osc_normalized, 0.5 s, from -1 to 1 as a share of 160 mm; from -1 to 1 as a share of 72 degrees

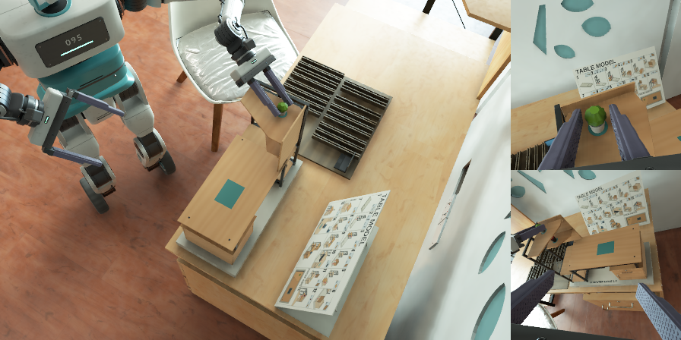R 506 -73 503, 38 64 -66, 34 -77 -54, 128. L 628 396 406, 85 14 -50, 17 -99 0, 42. Base. Camera 1188 -146 1457, -37 30 -88, 58 81 3

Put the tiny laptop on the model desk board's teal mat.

[0.000, 0.000, 0.000, 0.000, 0.000, 0.000, -1.00, -0.327, 0.059, 0.149, -0.030, 0.006, 0.024, -0.28, 0.000, 0.000, 0.000]
